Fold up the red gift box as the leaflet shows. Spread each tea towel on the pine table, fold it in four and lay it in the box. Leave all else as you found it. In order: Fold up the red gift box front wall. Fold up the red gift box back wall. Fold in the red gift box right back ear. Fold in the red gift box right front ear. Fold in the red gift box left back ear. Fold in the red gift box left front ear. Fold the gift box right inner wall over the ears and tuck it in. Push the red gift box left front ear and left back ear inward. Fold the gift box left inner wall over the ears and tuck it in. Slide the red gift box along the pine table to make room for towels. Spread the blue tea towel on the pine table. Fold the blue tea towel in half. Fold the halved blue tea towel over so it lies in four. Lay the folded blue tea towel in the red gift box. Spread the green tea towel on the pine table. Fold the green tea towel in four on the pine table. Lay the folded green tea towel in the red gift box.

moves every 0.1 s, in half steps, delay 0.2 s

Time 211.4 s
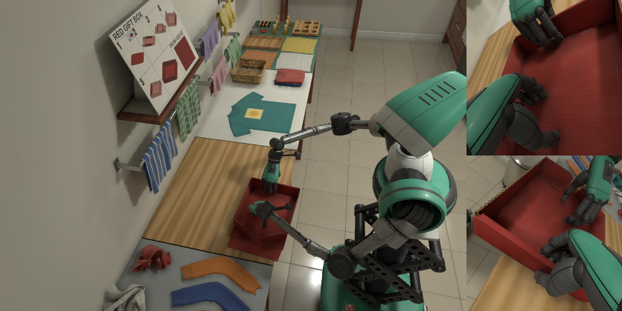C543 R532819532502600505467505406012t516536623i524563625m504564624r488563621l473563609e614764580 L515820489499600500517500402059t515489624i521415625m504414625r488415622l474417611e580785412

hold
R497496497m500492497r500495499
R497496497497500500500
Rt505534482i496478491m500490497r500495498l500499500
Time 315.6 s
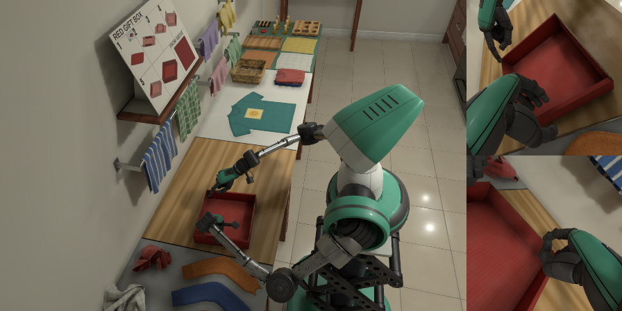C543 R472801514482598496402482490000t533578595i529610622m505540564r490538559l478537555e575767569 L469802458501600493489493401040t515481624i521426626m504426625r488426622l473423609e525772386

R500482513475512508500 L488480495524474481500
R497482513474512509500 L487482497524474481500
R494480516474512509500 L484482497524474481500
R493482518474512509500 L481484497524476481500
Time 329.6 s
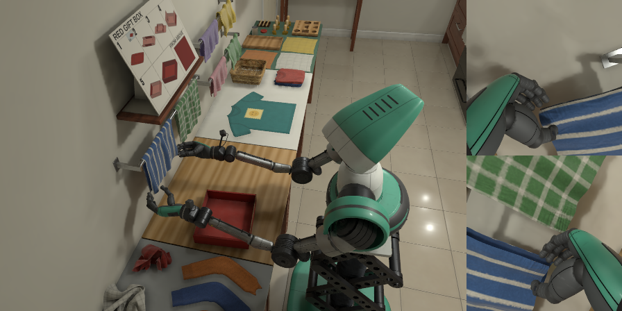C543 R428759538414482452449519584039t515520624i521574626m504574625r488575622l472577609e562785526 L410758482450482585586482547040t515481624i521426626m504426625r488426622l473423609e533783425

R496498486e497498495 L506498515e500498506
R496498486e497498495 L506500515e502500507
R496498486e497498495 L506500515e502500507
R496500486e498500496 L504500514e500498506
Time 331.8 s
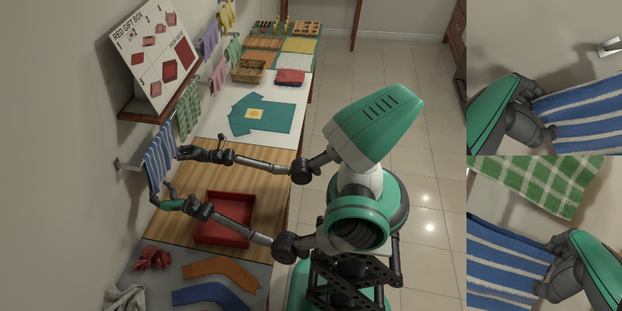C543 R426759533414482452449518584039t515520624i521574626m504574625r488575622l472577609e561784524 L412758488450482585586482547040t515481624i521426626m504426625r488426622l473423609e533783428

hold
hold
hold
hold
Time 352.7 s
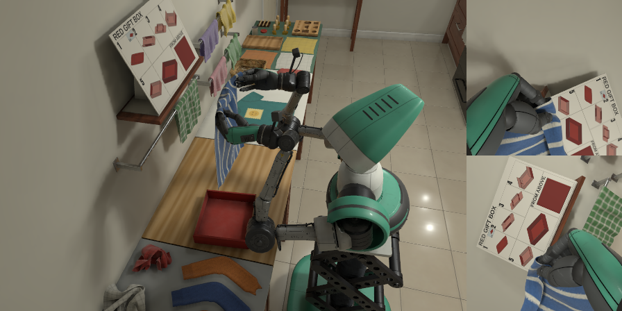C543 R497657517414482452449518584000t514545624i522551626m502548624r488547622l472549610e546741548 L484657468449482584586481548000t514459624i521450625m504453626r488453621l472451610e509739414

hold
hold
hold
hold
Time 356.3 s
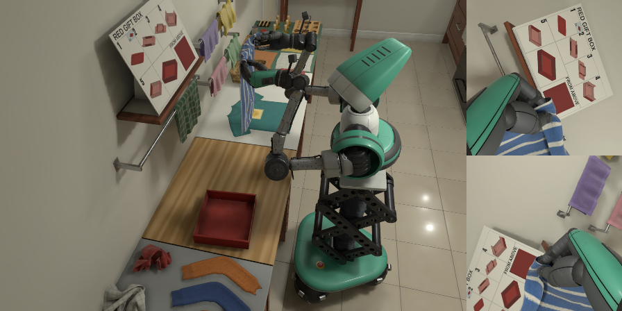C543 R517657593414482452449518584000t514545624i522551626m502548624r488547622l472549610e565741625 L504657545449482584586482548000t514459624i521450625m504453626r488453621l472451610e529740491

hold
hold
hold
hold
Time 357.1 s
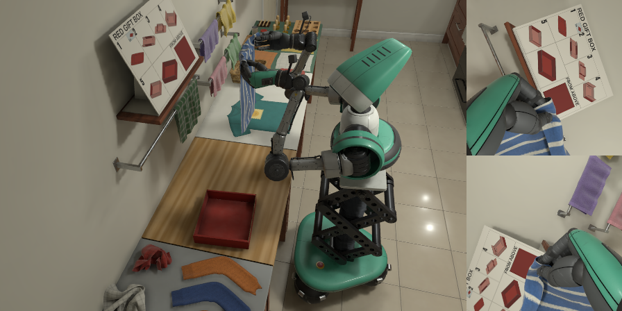C543 R517657593414482452449518584000t514545624i522551626m502548624r488547622l472549610e565741625 L504657544449482584586482548000t514459624i521450625m504453626r488453621l472451610e529740491

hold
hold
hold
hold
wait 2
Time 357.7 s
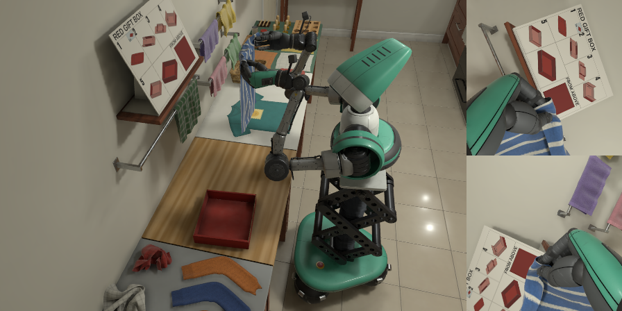C543 R517657593414482452449518584000t514545624i522551626m502548624r488547622l472549610e565741625 L504657544449482584586482548000t514459624i521450625m504453626r488453621l472451610e529740491

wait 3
R499500502 L499500502
R489506504498500499500 L489506504498500499500
R475514508498500496500 L475516508498500496500
R460524511500500494500 L460524511500500494500
R452532514498500493500 L450530513500500494500
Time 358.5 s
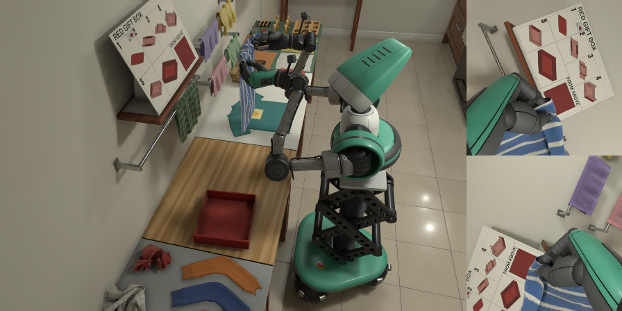C543 R514659594414483452449519584000t514545624i522551626m502548624r488547622l472549610e566742625 L502659545449483584585481548000t514459624i521450625m504453626r488453621l472451610e529741490

R447536516498502493500 L446536515498500493500
R445538516496502492500 L445540516498500490500
R445542516498500490500e507522504 L446542515498500490500e505524491
R447544516498500490500e509522505 L446544515498500493500
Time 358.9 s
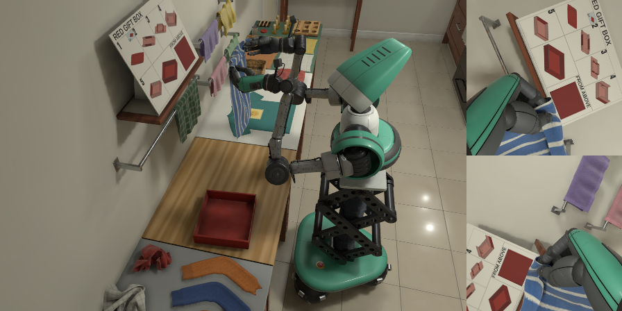C543 R503666597413487452451523584000t514545624i522551626m502548624r488547622l472549610e566748624 L490666548448487585584477548000t514459624i521450625m504453626r488453621l472451610e530746490

R450544516498502493500e509522502 L447546513498500493500
R450546516496502492500 L449546514498500490500
R452546514496500492500 L450546513498500490500
R453548515498500490500 L452548514496500492500
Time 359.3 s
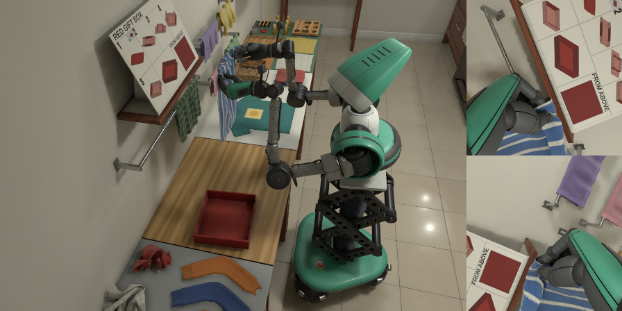C543 R492676600412491453453528584000t514545624i522551626m502548624r488547622l472549610e568752625 L479676551448491585583472548000t514459624i521450625m504453626r488453621l472451610e531751489

R454550514496500489500 L454550514498500490500
R454550514498500487500 L456552512498500487500
R456552512496500486500 L456552512496500486500
R456554512496502486500e503508500 L456554512496500486500
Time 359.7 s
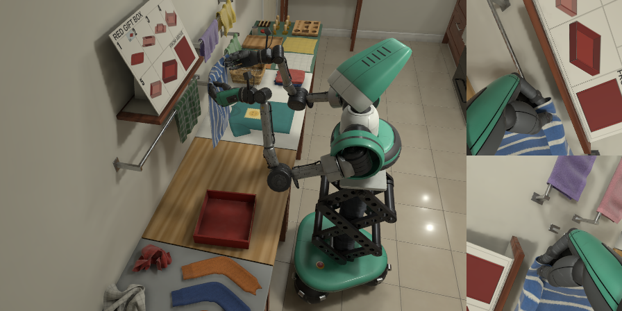C543 R482687603412497453455533583000t514545624i522551626m502548624r488547622l472549610e569756624 L469687554448497585581467549000t514459624i521450625m504453626r488453621l472451610e533755490

R458554512496502486500 L457556514496500486500i497525487
R460556513496500486500 L458558512496500486500e503508497
R461558512496500486500 L463558510496500486500
R464560512496500486500 L465560507496500486500
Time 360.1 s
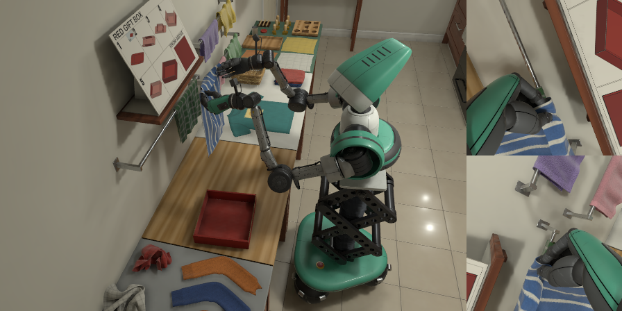C543 R472699605412505453459540582000t514545624i522551626m502548624r488547622l472549610e570758623 L459699557448505585577460549000t514458624i522450626m504453626r488453621l472451610e533757490

R469560508496500489500 L469562508496500486500
R474562509496500489500 L472562508496500489500
R478564508498500487500 L476562506496498489500
R479564506498500487500e507512501 L479564506496498489500
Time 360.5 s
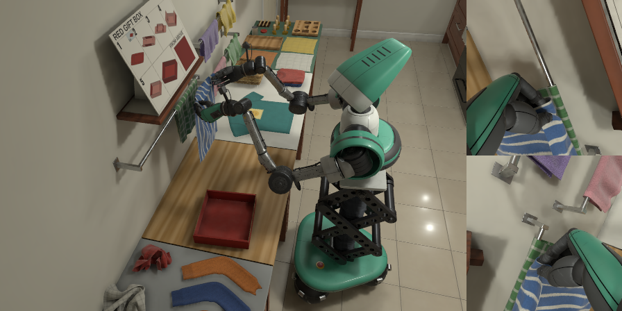C543 R465712607413512453462545581000t514546624i522551626m502548624r488547622l472549610e570761622 L452712558449512585574455550000t514458624i522450626m504453626r488453621l472451610e535760491

R483560504496502489500i496472485 L483560504496500489500
R488554505498502490500 L487554502498500490500e505512494
R492540504498500493500 L492542501498500493500
R496530502497500495500 L494530500500500494500
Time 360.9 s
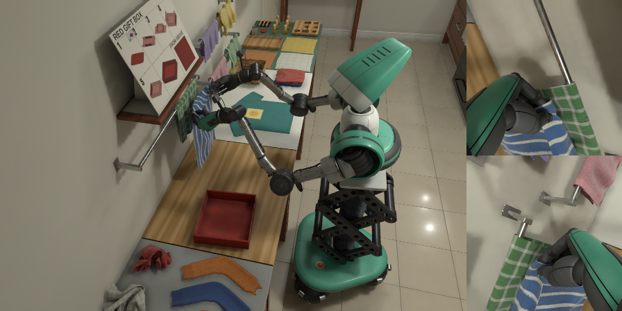C543 R461725608414518453467550580000t514546624i522551626m502548624r488547622l472549610e572764622 L448725559450518585570450552000t514458624i522450626m504453626r488453621l472451610e536763490

R499516502498500496500 L499516502
L502506501498500499500
hold
hold
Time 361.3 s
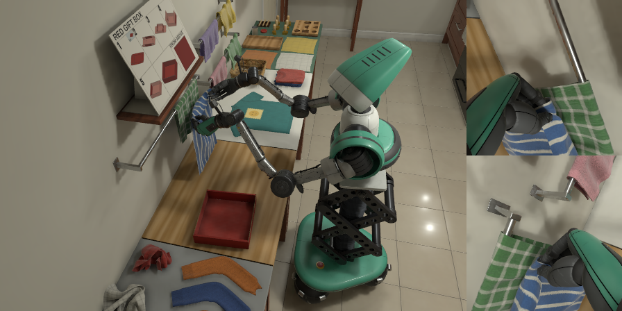C543 R461730608414520453468551580000t514546624i522551626m502548624r488547622l472549610e572765621 L447730560450519585568449552000t514458624i522450626m504453626r488453621l472451610e537765490

hold
hold
hold
R504512498498500499500 L503512500500500497500
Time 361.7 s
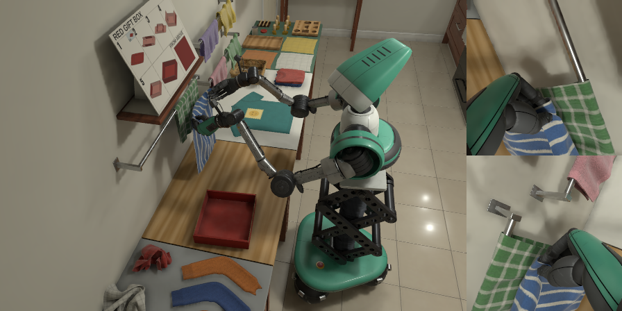C543 R461730608414520453468551580000t514546624i522551626m502548624r488547622l472549610e572765621 L448730560450520584568449552000t514458624i522450626m504453626r488453621l472451610e537764490

R508528496498500496500 L507526498500500494500
R515538494498500493500 L515538494498500493500
R525540492498500490500 L526540491498500490500
R537542490496500486500 L539542488496500486500
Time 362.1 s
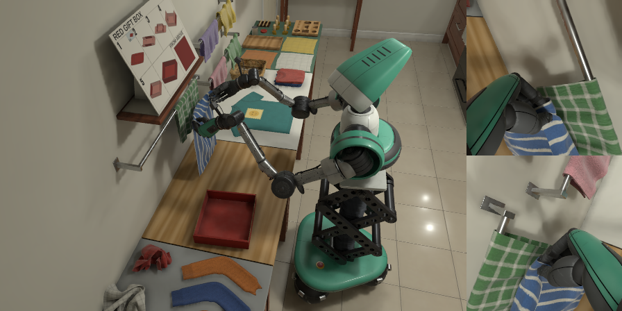C543 R462734608415522452469553579000t514546624i522551626m502548624r488547622l472549610e574768621 L449734559451522584567447552000t514458624i522450626m504453626r488453621l472451610e538767489

R547542487496500486500 L547540487496500486500
R551540486496500486500e526526509 L550540487496500486500e515526479
R553540484496500486500e525524511 L551540486496500486500
R551540483496500486500 L551538486496500486500
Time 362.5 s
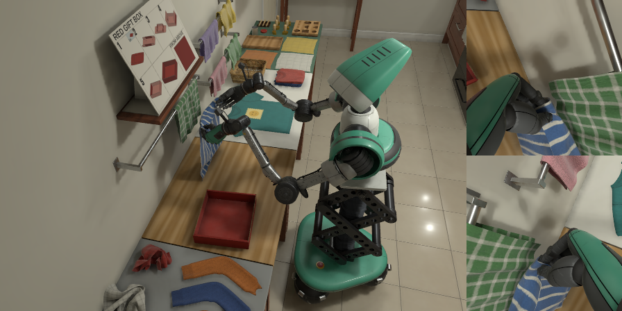C543 R471744606417528452475558578000t514546624i522552626m502547624r488547622l472549610e579774622 L458744557453528584561442554000t514458624i522450626m504453625r488453621l472451610e542773486

R550538484496498486500 L551538486496500486500
R551538486496498486500 L550538484496500486500
R551540486496500486500 L548540486496500486500
R548544486496500486500 L550542487495500488500
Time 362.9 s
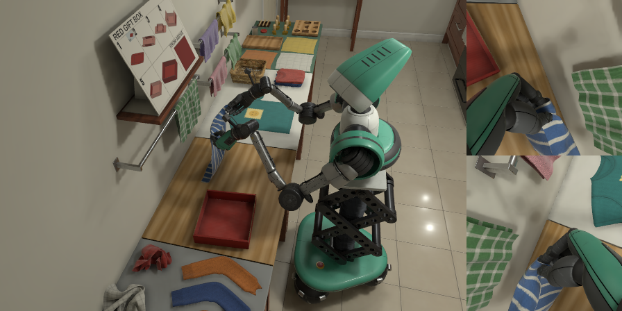C543 R482752602420535451480562576000t514546624i522552626m502547624r488547622l472549610e585780623 L469752553456535583555438556000t514458624i522450626m504453625r488453621l472451610e546779482

R546544486498500487500 L549544489495502488500
R546544486498500487500 L547544487496502486500e524522478
R547544485496500486500 L546544486498500487500e525520477
R546546486496498486500 L546546486496500489500
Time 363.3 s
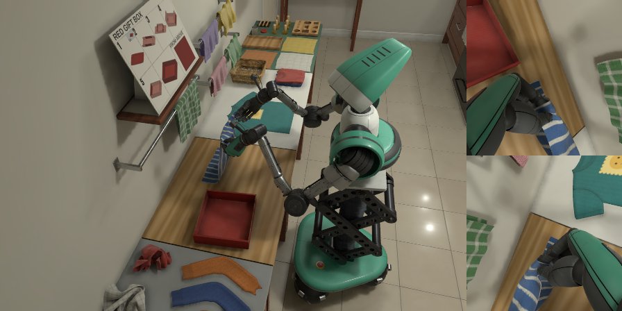C543 R493762600423541450486565575000t514546623i522552626m502547624r488547622l472549610e591785623 L479762551460541582550435557000t514458624i522450626m504453625r488453621l472451610e551784479

R546546486496498489500e536520504 L546546486495500488500
R546546486496500489500e539518504 L544544488496500486500
R546544486498500487500 L546544489498500487500
R544544488498500487500 L546544489496500489500
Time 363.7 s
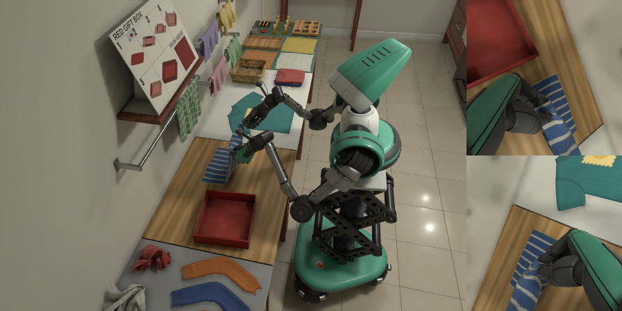C543 R503772597427546449492568573000t514546623i522552626m502547624r488547622l472549610e599790623 L489772548463546581544432559000t514458624i522449626m504453625r488453621l472451610e558789475

R546546486498500487500 L546548486496500489500
R546546486496500489500 L544546488496500489500
R546546486496500489500t507539475 L544546488496502489500
R544546488495500488500 L544546488498502487500
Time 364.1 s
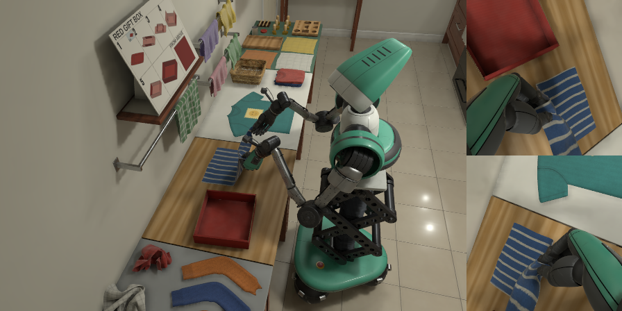C543 R512782594431551448498570572000t514546623i522552626m502547624r488547622l472549610e608794622 L499782545467551580538430561000t515458624i522449626m504454625r488453621l472451610e566793471

R544546488496500486500 L544546488498500487500e533512476
R544546488498500487500 L544546488496500489500
R544548488498498487500e547508503 L544546488495500488500
R544546488496498489500e547506503 L544546488495500488500
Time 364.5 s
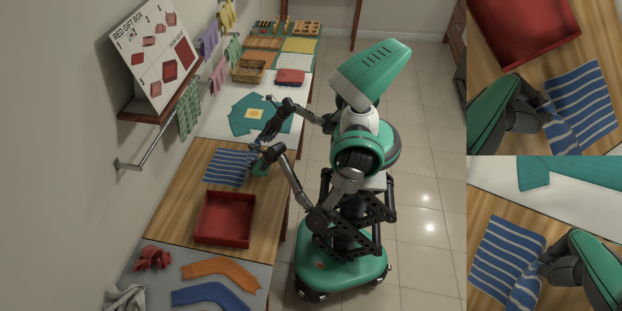C543 R522792592436555447504571570000t514547623i522552626m502547624r488547622l472549610e617797621 L509792543472555579533428562000t515458624i522449626m504454625r488453621l472451610e573796466

R544546488496500489500e547506500 L544546488496500489500
R544548488496500489500 L546548486496500489500
R543546486496500489500 L544548485498500487500
R544546488498500487500 L543548486498500487500
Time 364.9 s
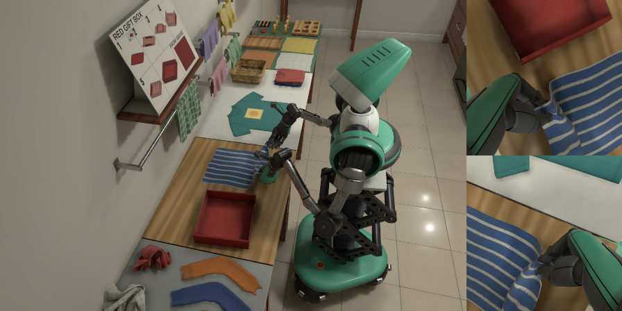C543 R531802589441559445509573568000t514547623i522552626m502548624r488547622l472549610e627798622 L518802540476559577527428564000t515458624i522449626m504454625r488453621l472451610e582797462

R544546488498500487500 L542546488496500489500
R540544489496500489500 L540542489496500489500
R533538491498500490500 L535538490496500489500
R525528492499500492500 L526530493
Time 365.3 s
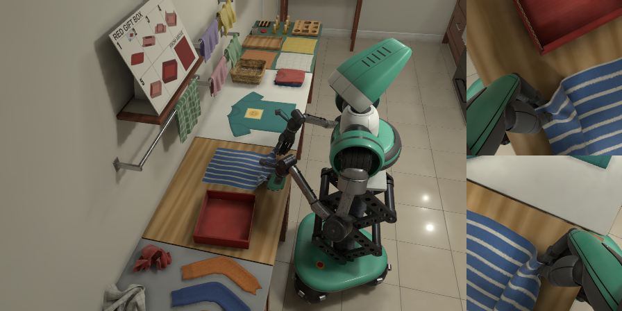C543 R541812587446562444515573566000t514547623i522552626m502548624r488547622l472549610e636798621 L527812538481562576520427565000t515458624i522449626m505454625r488453621l472451610e590798458

R518520494498500493500 L518522494498500496500
R511512496 L510510498498500496500
Le495498496
L502500501
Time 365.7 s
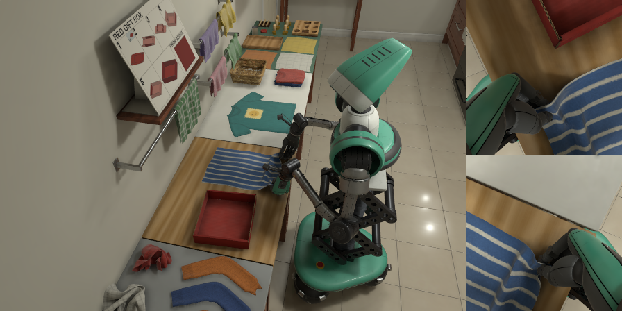C543 R545817585448564443519573566000t514547623i522552626m502547624r488547622l472549610e640798620 L532817536484564575517427566000t515458624i522449626m505454625r488453621l472451610e594798456

L500500500
hold
hold
hold
hold
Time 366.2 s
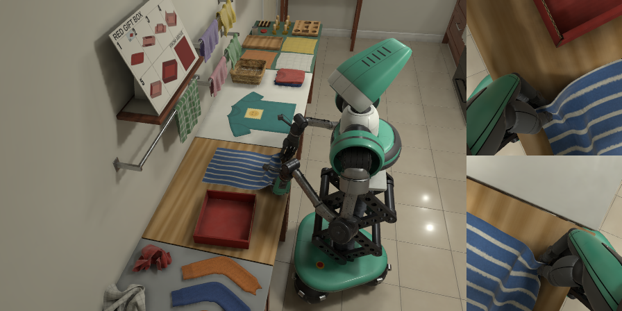C543 R545817585449564443519573566000t515547623i522553626m502547624r488547622l472549610e640798620 L532817537484564575517427566000t515458624i522449626m505454625r488453621l472451610e593797456

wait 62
R503500500 L504500498
R508500499 L508500496
R514500499500500497500 L511500493500500497500
R515500497 L514500493
R515500497500500497500e509496508 L516502493498500496500
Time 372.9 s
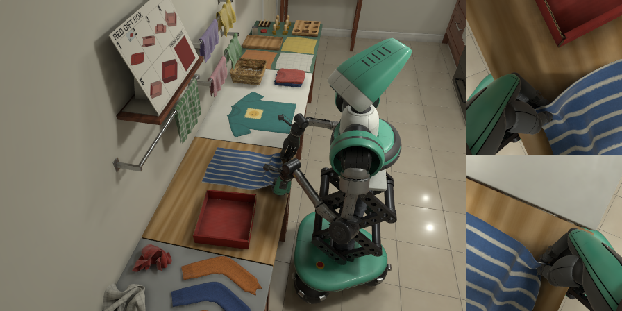C543 R547817585449564443519573566000t515547623i522553626m502547624r488547622l472549610e642798620 L533817536485564575517427566000t515458624i522449626m505454625r488453621l472451610e594797455

R517502499498500496500 L516502493
R514502499 L512500495500500497500
R510500498 L508500496
hold
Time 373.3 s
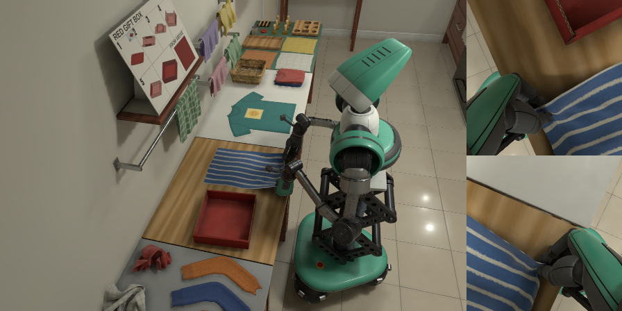C543 R550817585450565442521573565000t515547623i522553626m502547624r488547622l472549610e644797621 L536817535486565575515427567000t515458624i522449626m505454625r488453621l472451610e596797454

hold
L500500500
hold
hold
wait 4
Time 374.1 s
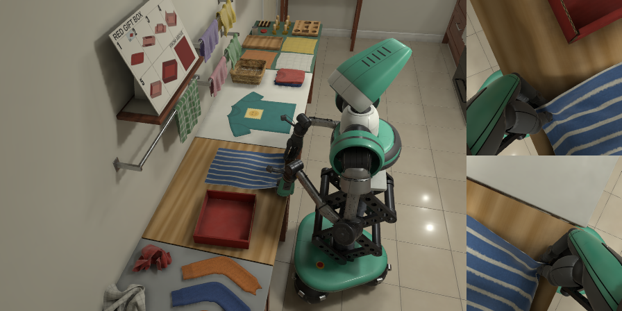C543 R550817584450565442521573565000t515547623i522553626m503546624r488547622l472549610e644797621 L537817534486565575515427567000t515458624i522449626m504454625r488453621l472451610e597797453

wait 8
Rt506537476i496473486m502493495l500501500 Lt506460475i496525487m501511493
Rt504522487i497484492m502501498r499508501l499507501 Lt504475486i498512494m500500497r499493502l499494501
Rt501493499i499505499m500516502r499515501l498520501 Lt501503498i499492500m500487501r499482502l498484501
Rt501475502i500519499m500524502r500524500l500527500 Lt500522501i500479500m500475502r499477501l500476500
Rt500468503i502519499m500524502r501516500l501520499 Lt500527502i499479500m500479501r500480499l500482499
Rt499471502i501517498m502521501r501509499l502509499 Lt500523502i499482499m500484499r500486499l501491499
Rt500489500i501507500m501516501r500507499l501503499 L500504497498500499500t500509500i499493499m500485499r501488499l501494499
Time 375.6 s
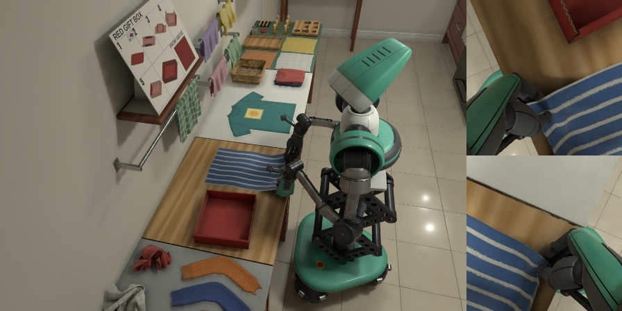C543 R550817584450565442521573565013t516536624i520564626m503562624r487564622l471571611e644797621 L537817535486565575515427566014t515467624i521437626m504439626r487437622l471432611e596797454

Rt500499499i500501500m502516501r500509499 Lt500501500m500485501r500488500
Rm501516502r500510500 L498508499m500485502r500489500
Rt500502500m501516503r500510500 Lm499484502r500489501
Ri500499500m500516503r499509501 Lm499484503r500489501
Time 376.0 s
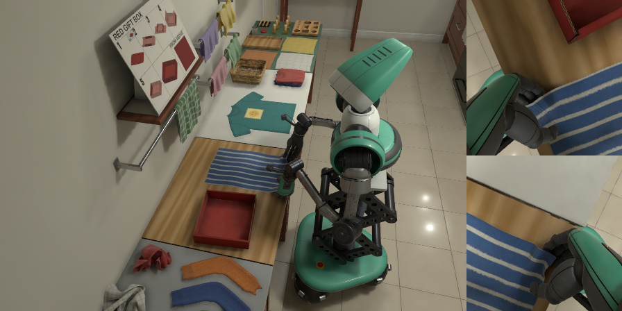C543 R551816584450565442521573565039t515518624i521575625m505569623r488571621l472577609e644797621 L537816535486565574515427567038t515482624i520425625m504432623r488430620l473424609e596797454

Rm500516503r499509501 Lm499484503r499489502
Rm500516503 Lm499483503
R499508504m500517503r499509501 L498510496r499489501
R499506504m499517502 L498508496m499483503r499490501
R499504504 L497504495m499483503r499490501
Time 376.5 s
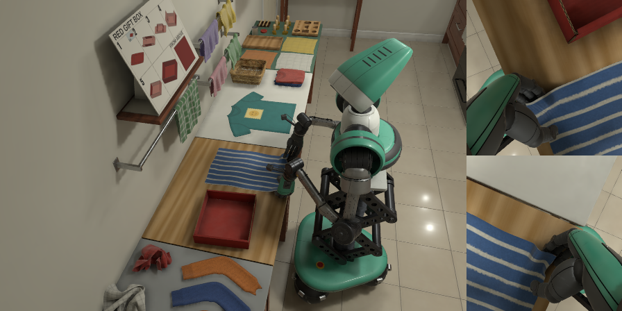C543 R551816584450565443521573565039t515519624i521574625m505572625r488574621l472577609e643797621 L537816535486565574515427567039t515481625i520425625m504429624r488426621l473423609e595797454

R500502506 L498502493
R499498507 L498500493m499485501r499493501
R501496508500500500500m499512501r500503500 L498498493
R502496510m499509501r500501500 L496496489m499490500r499497500
